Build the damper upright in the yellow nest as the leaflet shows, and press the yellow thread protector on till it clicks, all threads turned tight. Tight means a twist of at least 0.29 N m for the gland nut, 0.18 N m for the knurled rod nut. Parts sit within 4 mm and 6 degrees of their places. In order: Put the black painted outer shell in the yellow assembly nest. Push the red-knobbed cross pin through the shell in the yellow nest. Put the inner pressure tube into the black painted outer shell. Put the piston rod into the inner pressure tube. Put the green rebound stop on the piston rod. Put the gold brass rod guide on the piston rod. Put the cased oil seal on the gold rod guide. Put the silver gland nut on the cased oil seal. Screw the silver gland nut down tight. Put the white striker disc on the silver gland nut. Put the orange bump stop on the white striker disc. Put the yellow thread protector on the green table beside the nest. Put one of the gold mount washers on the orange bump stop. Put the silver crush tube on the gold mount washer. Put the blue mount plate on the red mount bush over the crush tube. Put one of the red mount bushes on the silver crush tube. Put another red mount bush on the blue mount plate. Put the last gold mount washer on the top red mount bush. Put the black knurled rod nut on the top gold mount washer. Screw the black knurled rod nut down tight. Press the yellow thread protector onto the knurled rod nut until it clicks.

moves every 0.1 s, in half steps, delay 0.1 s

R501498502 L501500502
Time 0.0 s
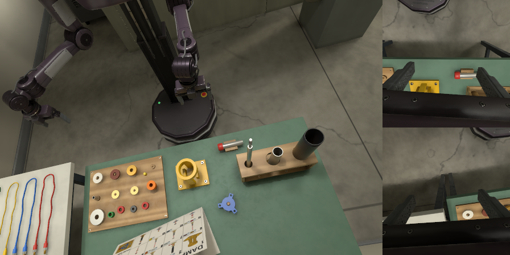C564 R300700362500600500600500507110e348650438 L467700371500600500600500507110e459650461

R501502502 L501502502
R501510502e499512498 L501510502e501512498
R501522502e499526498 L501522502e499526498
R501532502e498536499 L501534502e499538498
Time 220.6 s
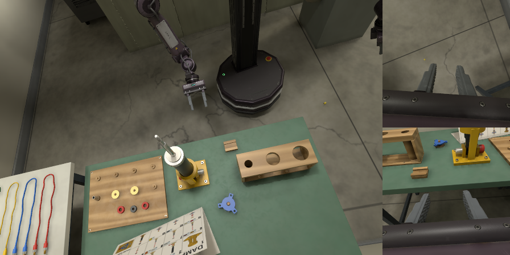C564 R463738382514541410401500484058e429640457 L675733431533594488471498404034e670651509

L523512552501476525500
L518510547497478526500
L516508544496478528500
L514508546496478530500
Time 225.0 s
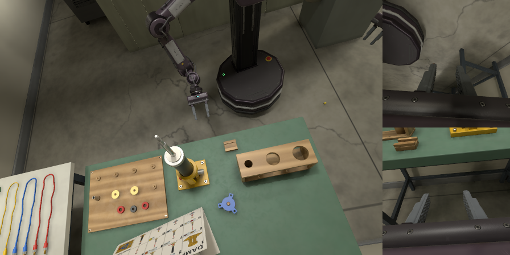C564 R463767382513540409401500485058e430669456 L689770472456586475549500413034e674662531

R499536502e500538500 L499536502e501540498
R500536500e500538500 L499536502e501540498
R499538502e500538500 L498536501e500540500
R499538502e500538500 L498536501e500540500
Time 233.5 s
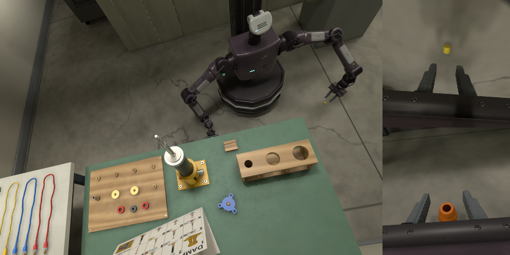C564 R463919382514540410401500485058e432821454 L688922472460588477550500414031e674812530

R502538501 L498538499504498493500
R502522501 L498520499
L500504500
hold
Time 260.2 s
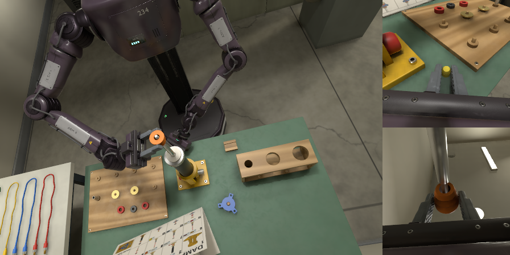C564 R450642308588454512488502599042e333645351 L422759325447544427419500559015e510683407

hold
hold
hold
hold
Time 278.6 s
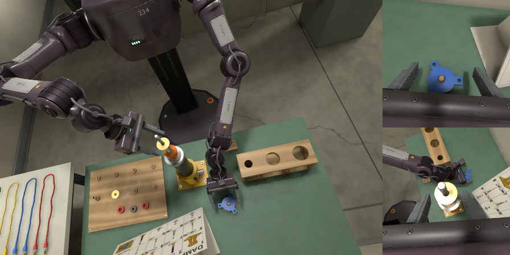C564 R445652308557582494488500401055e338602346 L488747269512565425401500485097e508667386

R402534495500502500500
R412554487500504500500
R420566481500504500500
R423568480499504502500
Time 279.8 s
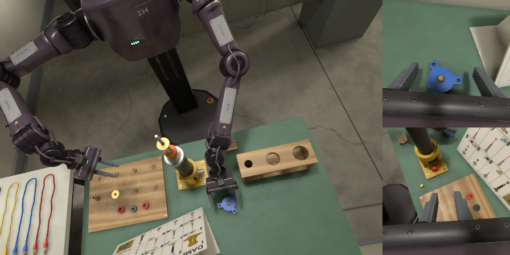C564 R389690297557582489481500402028e310618368 L488747269512565425401501485097e508667386

R423568480
R423570480500504500500
R424568480500506500500
R423568480
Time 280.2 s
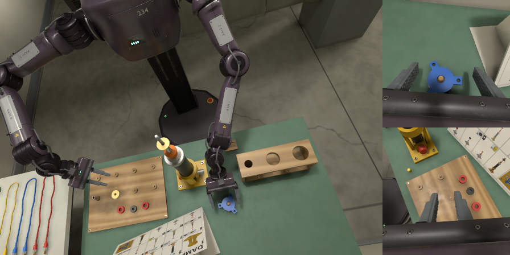C564 R371706292556582488478501402028e310621370 L488746269512565425401501485097e508667386

R422568482498504501500
R423568480498506501500
R423566480
R422566482500504500500
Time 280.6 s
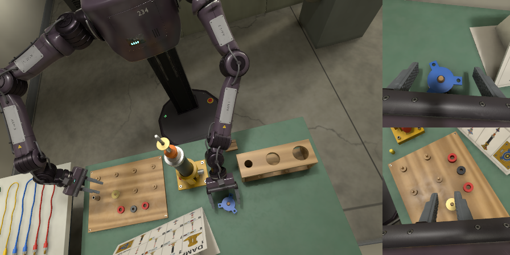C564 R354722288556582485474500403028e312626367 L488747269512565425401501485097e508667386

R423564480
R424562480
R440548485499502502500
R459532492
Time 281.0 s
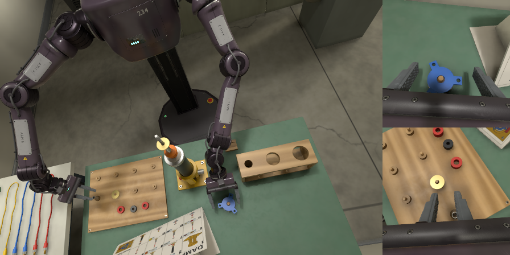C564 R336736283556582485473501404028e320635359 L488747269512565425401501485097e508667386

R480514498
R496502501
hold
R501496502
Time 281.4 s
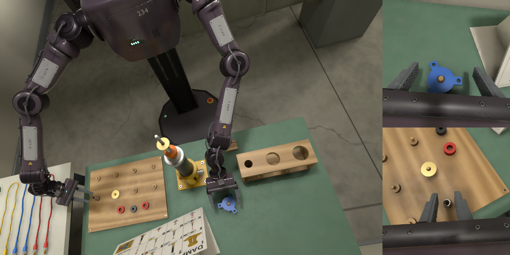C564 R330741281555582485473500404028e325641356 L488747269512565425401501485097e509667386

hold
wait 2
R503494505
hold
hold
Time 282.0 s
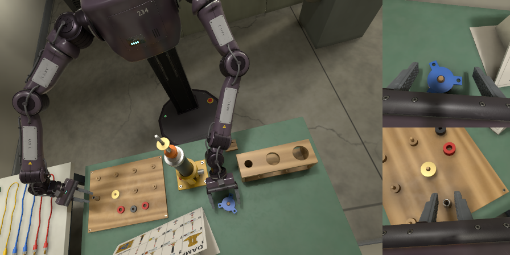C564 R330741281555582484472500404028e325640356 L488747269512565425401501485097e509667386

hold
R503512505
R504528507
R505534505498502499500
R501532504
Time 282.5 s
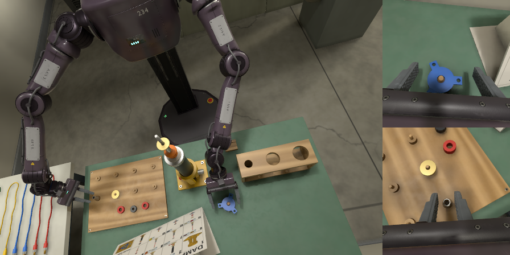C564 R330744282555582484472500404028e327643355 L488747269512565425401501485097e509667386

R501524504500500500500
R503516503
hold
hold
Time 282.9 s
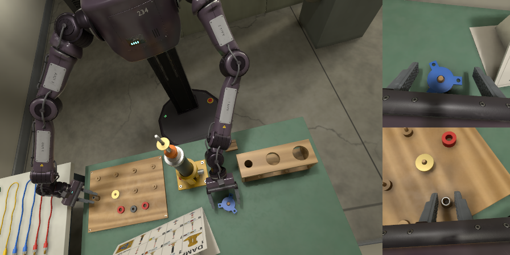C564 R330751281555582484472500404028e333651354 L488747269512565425401501485097e509667386

hold
R502496507500500500472
hold
R503496505
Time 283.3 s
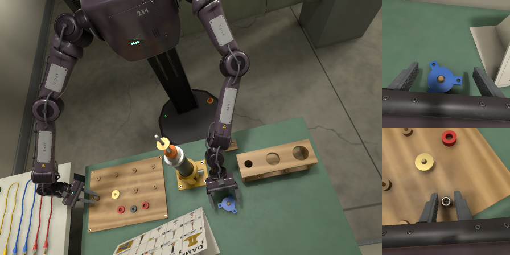C564 R330751282555582484472500404028e333651354 L488747269512565425401501485097e509667386

hold
hold
hold
hold
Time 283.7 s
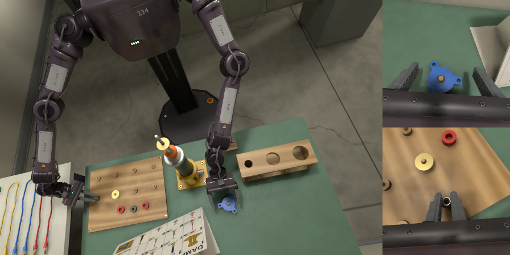C564 R330751281555582484472500404014e334652354 L488747269512565425401501485097e509667386

hold
R503494505
R503484505
R503474505
R501460504
R503446505
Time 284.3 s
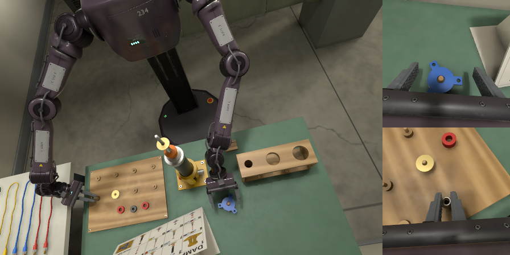C564 R330749281555582484472500404014e331648355 L488747269512565425401501485097e509667386

R505422505
R510404507
R525398513
R545402519500498500500
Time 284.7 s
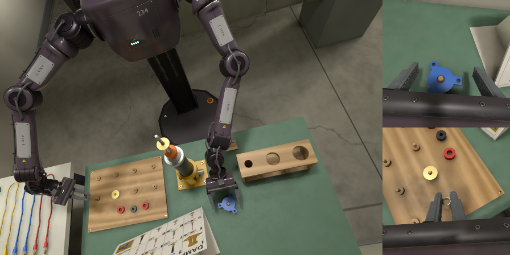C564 R331733282555582484471500404014e320633359 L488747269512565425401501485097e509667386

R560410521500496500500
R570418524500494500500
R574422523
R576422524501496498500
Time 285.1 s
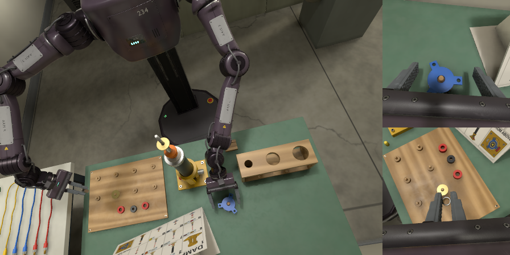C564 R341716285555582484473499404014e311622368 L488747269512565425401501485097e508667386

R574422525502496499500
R574422525502496501500
R574422523500496500500
R574422525501496498500
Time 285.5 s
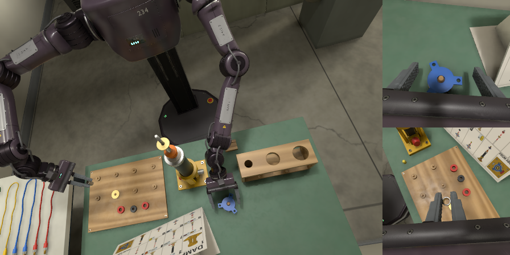C564 R357699290556582486476500403014e308619373 L488747269512565425401501485097e508667386

R574424525501496498500
R574424525500494500500
R576422524
R576422524500496500500e514474479
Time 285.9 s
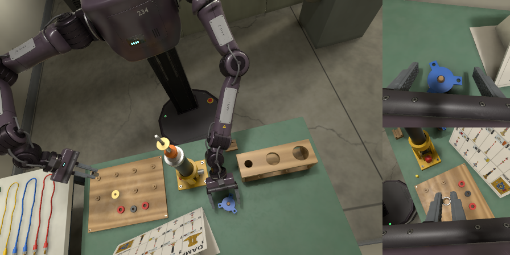C564 R375680295556582488479500402014e307617374 L488747269512565425401501485097e508667386

R574424525500496500500
R574422525500496500500
R574422525500496500500
R574424525500496500500
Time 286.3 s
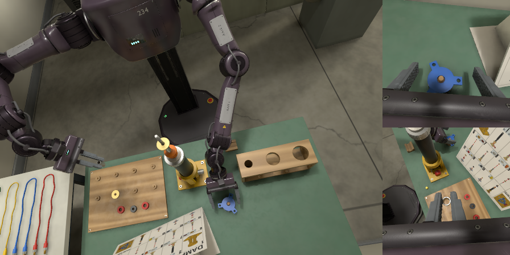C564 R392664300556582489482500402014e310612370 L488747269512565425401501485097e508667386

R574424525501496498500
R574422525501496498500
R574422525500496500500
R576424524500494500500
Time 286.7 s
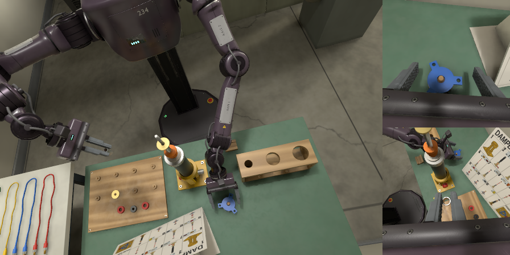C564 R408647305557582491485500401014e316605363 L488747269512565425401501485097e508667386

R581432521e554456463
R586442518500496500500e560454465
R588456513
R586470506
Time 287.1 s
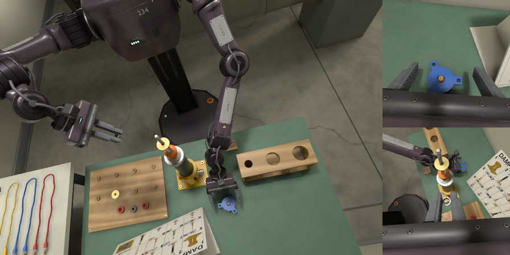C564 R425632309557582493488500401014e327596356 L488747269512565425401501485097e508667386

R583486501
R582496498
R570500497
R551500498
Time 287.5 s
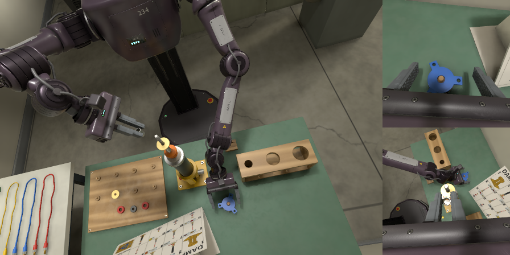C564 R444628308557582494489500401014e341591349 L488747269512565425401501485097e508667386

R527500501
hold
hold
hold
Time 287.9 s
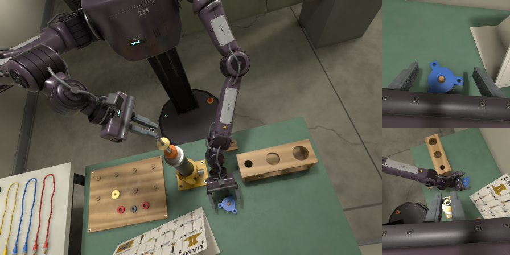C564 R451629308557582493489500401014e347590346 L488747269512565425401500485097e508667386

R499500502
hold
hold
R499502502
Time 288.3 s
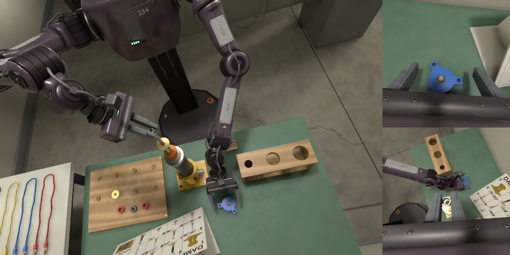C564 R451629308557582493489500401014e346590346 L488747269512565425401501485097e508667386

hold
hold
hold
R499504502
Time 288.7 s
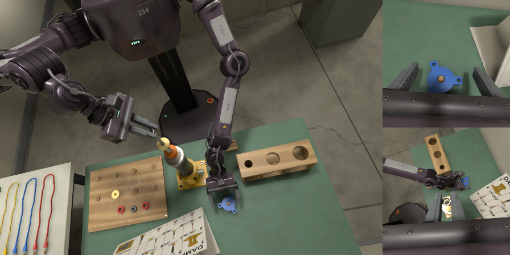C564 R451629307557582493489500401014e346590346 L488747269512565425401500485097e508667386

R499510504
R499516504
R499522502
R501536502
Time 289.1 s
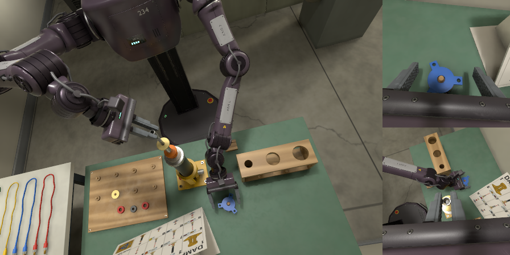C564 R450632307557582493489500401014e346591346 L488747269512565425401500485097e508667386

R501544502
R499546502
R499542502
R499532502
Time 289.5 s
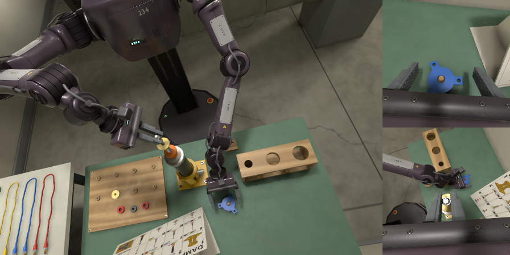C564 R451642307557582493488500401014e344596345 L488747269512565425401500485097e508667386

R501520502500500500514
R501510502
hold
hold
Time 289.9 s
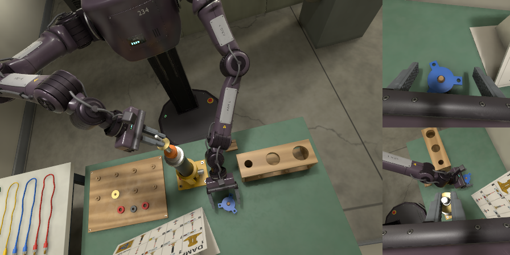C564 R451646307557582494489500401015e344598344 L488747269512565425401500485097e508667386

R499498504
hold
hold
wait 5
R473494507 L499514504498500499497
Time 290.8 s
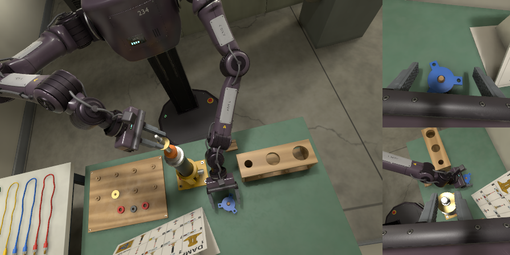C564 R451646307557582494489500401028e344598344 L488747269512565425401501485097e508667386

R443492509500500500519e457500521 L499530504
R423500507 L496536505
R418516502 L497534503
R430544490500500500500 L499530504
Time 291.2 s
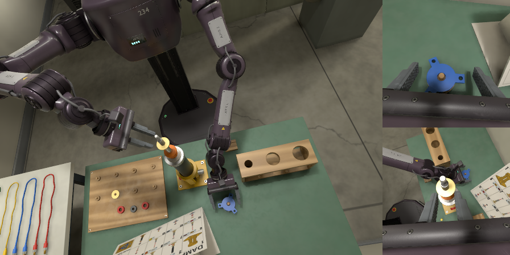C564 R440646308557582493488500401028e335599349 L488752269512564424401500485097e503668385

R448570479500502500500 L501518504499500502460
R463588471 L503508505499500502460
R468594468500502500500 L503500503500500500460
R468598468499504502500 L503498505500500500490
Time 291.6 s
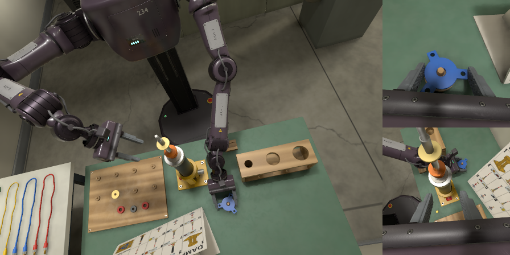C564 R427660304557582493488500401047e327606353 L488757269511564424401500485075e497669384

R466598467e497528497 L503498505500500500490
R466596467498502499500e501526496 L503498505500500500490
R466596467498504499500
R465596469500504500500
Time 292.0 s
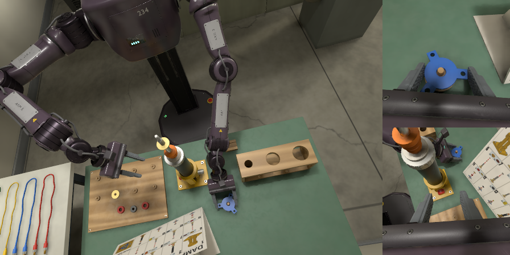C564 R420682296557582492486500401047e325613353 L488757269511564424401500485075e498669384

R467596470 L501498502
R468596468500502500500
R466596467
R466596467498504499500
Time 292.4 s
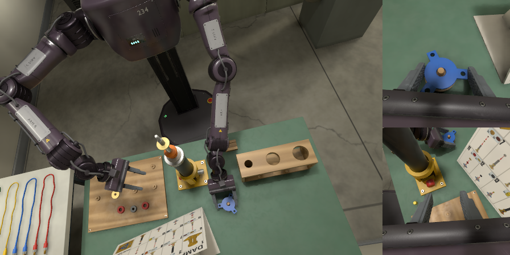C564 R412704288557582491484501401047e327621351 L488757269512564424401500485075e497669384

R468596468
R466596467499504502500
R466594465
R464592465498502499500
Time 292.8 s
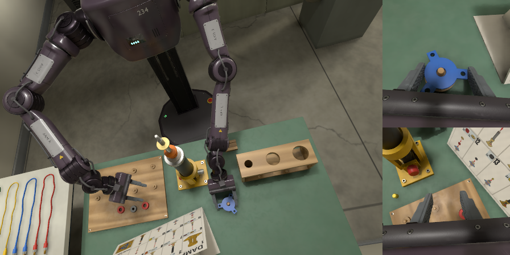C564 R404725280556582490482500402047e333630347 L488757269512564424401500485075e497669384

R464586467498502499500
R470568473
R481546480
R490522491
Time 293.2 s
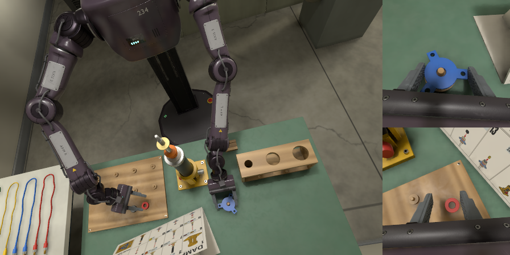C564 R397743274557582489481500402047e344642344 L488757269511564424401500485075e497669384

R498504499
hold
R501498502500502500500
hold
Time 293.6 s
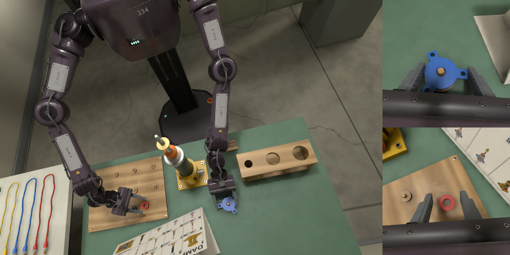C564 R395748271557582489481500402047e347644344 L488757269511564424401500485075e497669384

R501502502
R501520504
R501538504
R501538502
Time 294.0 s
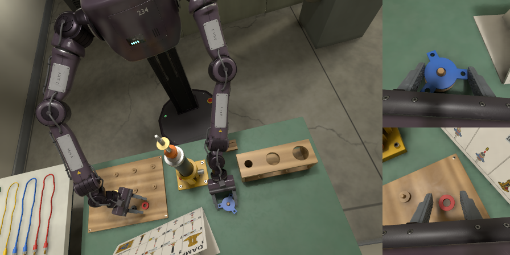C564 R395750271557582489480500402047e349646344 L488757269512564424401500485075e497669384

R501528502
R501514504
hold
hold
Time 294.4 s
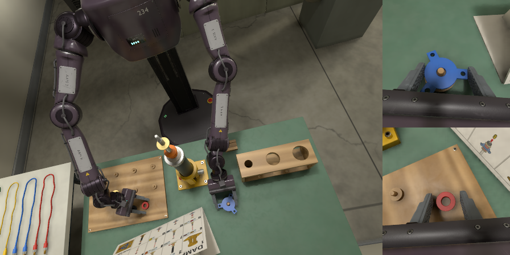C564 R395757271557582489480500402047e355652345 L488757269511564424401500485075e497669384

R501496504499500502460
R503496505499500502460
R501496502500500500460
hold
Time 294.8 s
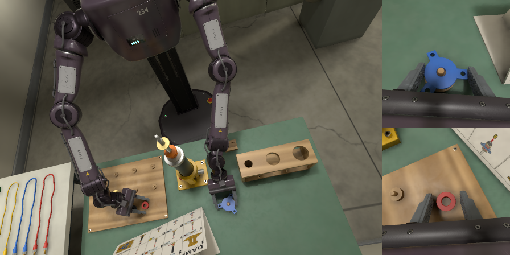C564 R395757271556582489480500402047e355652345 L488757269511564424401500485075e497669384

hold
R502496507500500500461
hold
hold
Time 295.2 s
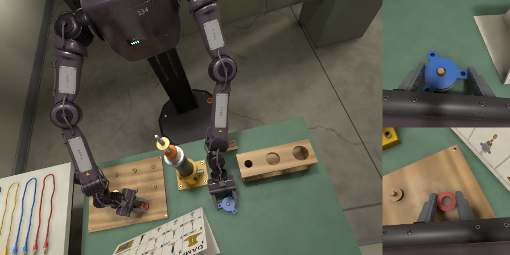C564 R395757271556582489480500402032e355652345 L488757269511564424401500485075e497669384

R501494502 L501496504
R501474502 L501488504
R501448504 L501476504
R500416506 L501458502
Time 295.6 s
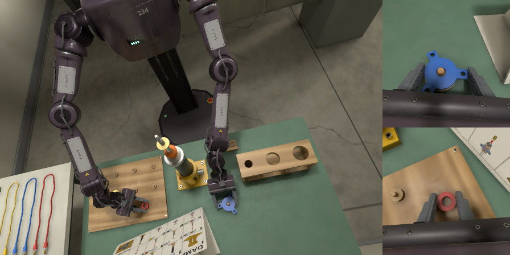C564 R395755271556582489480500402032e353650344 L488757269512564424401500485075e498669384

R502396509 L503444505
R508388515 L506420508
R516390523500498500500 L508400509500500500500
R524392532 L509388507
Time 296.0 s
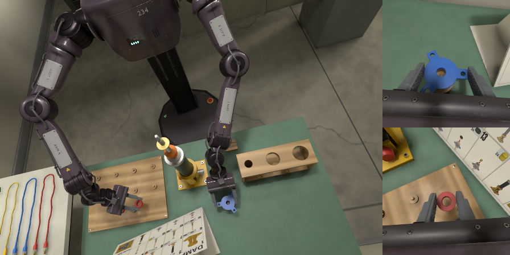C564 R396734272556582488480500402033e338635345 L488745270512564424401500485075e511666387

R531394538500498500500 L504386507
R532396540502496501500 L505384505
R532398542 L507386506
R532398540501496498500 L505386510
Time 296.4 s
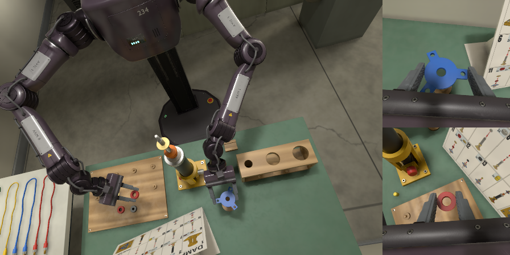C564 R401711280556582489481500402032e328624350 L489721271512564424401500485075e523659390

R532400540e484460512 L504388514
R534398541500498500500e489462509 L503388520
R534398543502496501500e494466507 L501392525
R534398543502496501500 L501404527
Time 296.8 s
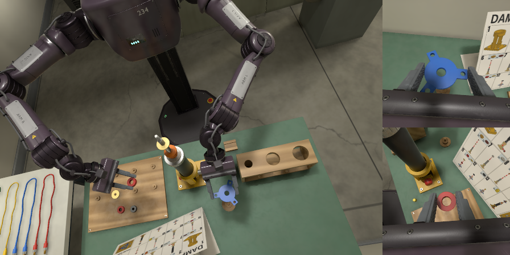C564 R408689288557582490483499401032e323615354 L490697274512564424401500485075e530654392

R532398540 L501418527
R532398540500498500500 L498426530
R532398540500496500500 L496428534e492500491
R534398541500496500500 L496430536
